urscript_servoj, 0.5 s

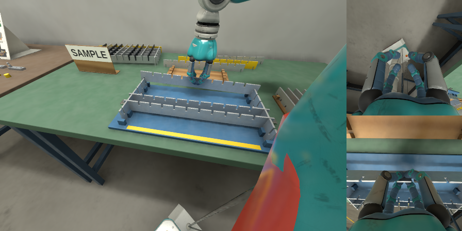R joints 31 79 -47 120 -106 76 56, 354 -381 64, 3 3 -100, -99 17 -3, 3, tips 0 -9 122, 9 0 122, 0 7 123, -8 0 122. L joints 86 87 -95 119 -84 69 61, 380 373 165, 0 0 -100, 97 24 0, 27, tips 0 20 123, 20 0 123, 0 -20 123, -20 0 123. Torso joints 532. Base. Head -44 44. Camera 135 -57 270, 52 -50 -69, -70 -72 0
servoj([0.5439, 1.3753, -0.8286, 2.0900, -1.8447, 1.3227, 0.9846]) # right
rq_move(250) # right
set_thumb([0.000, -0.009, 0.122]) # right
set_index([0.009, 0.000, 0.122]) # right
set_middle([0.000, 0.007, 0.123]) # right
set_ring([-0.008, 0.000, 0.122]) # right
servoj([1.4935, 1.5249, -1.6645, 2.0852, -1.4737, 1.2077, 1.0620]) # left
rq_move(200) # left
set_thumb([0.000, 0.020, 0.123]) # left
set_index([0.020, 0.000, 0.123]) # left
set_middle([0.000, -0.020, 0.123]) # left
set_ring([-0.020, 0.000, 0.123]) # left
set_torso([0.532])
set_base([0.000, 0.000, 0.0000])
set_head([-0.7694, 0.7675])

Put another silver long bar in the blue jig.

servoj([0.5496, 1.3578, -0.8400, 2.0747, -1.8515, 1.3376, 0.9833]) # right
rq_move(255) # right
set_thumb([0.001, 0.007, 0.111]) # right
set_index([-0.019, 0.000, 0.100]) # right
set_middle([0.003, -0.020, 0.102]) # right
set_ring([0.015, 0.000, 0.105]) # right
rq_move(199) # left
set_thumb([0.000, 0.021, 0.123]) # left
set_ring([-0.020, 0.000, 0.124]) # left
set_base([0.000, 0.000, 0.0001])
